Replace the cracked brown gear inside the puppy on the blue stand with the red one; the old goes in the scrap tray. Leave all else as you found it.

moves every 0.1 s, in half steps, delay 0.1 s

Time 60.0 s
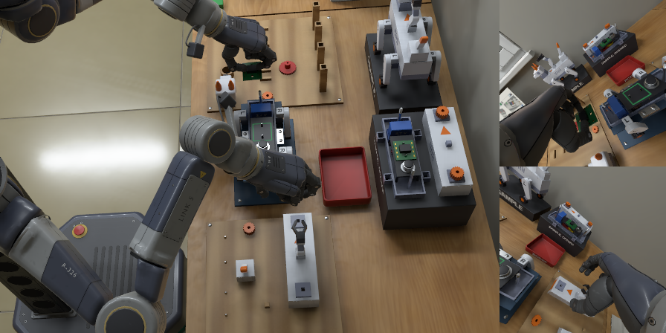C558 R497751395501600500600499505057t515511624i523582625m507583625r490540566l479539560e439729324 L483754469506600500400506497008t518470607i518437608m507457564r491459557l479459552e417735528

R472504603501500498500e543492580 L483538604
R472512603e536496582 L482548599
R473522602501502498500e531498584 L484556596m500499499r500498499l500500499
R475530592 L485566589
R480534574 L486574581
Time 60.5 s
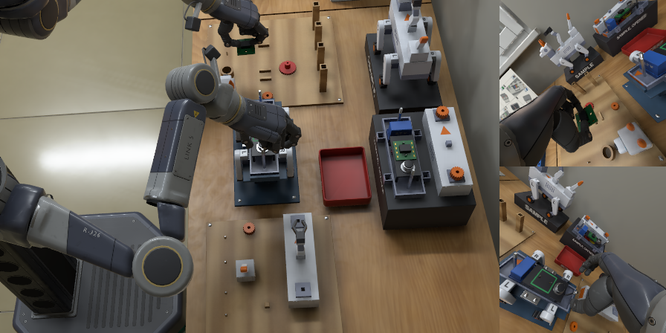C558 R490754423502600500600498504057t515511624i523582625m507583625r490540566l479539560e450726345 L478767497506600500400506497009t518470607i518437608m507455563r490457556l478458551e389745535

R487534544 L488584567
R492530518 L490588552e449532477
R496518505 L493582532e466526478
L494568515
L496548505
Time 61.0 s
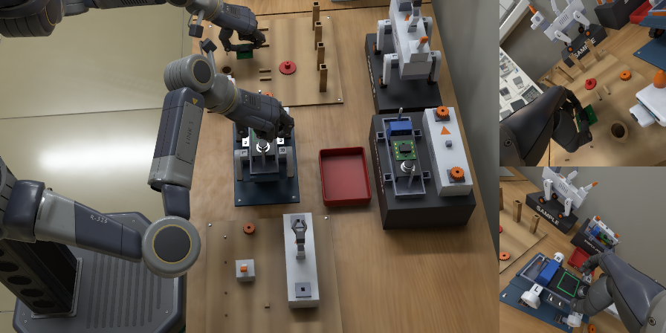C558 R488761432502600500600498504057t515511624i523582625m507583625r490540566l479539560e451730355 L476790511506600500400506497009t518470607i518437608m507455562r490457556l478458551e373755530

L497530501
L499512497
hold
hold
hold
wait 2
